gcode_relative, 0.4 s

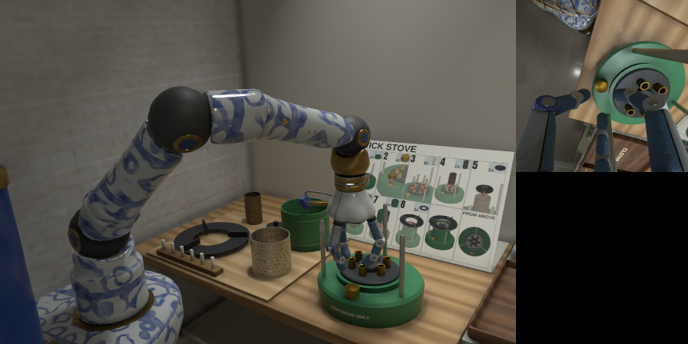R 303 -421 140, 0 0 -100, 93 -35 0, 40, tips 0 -28 146, 24 14 146, -24 15 146. Base. Camera -467 -661 559, 84 48 -27, 48 -88 -7

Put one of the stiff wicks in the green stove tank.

G91 G1 X3.5 Y34.1 Z56.9 A-0.1 B0.1 C-1.1 S26.5
M100 (thumb) 0.0 5.6 0.0
M100 (index) -3.7 -1.8 0.0
M100 (middle) 5.1 -2.6 0.1
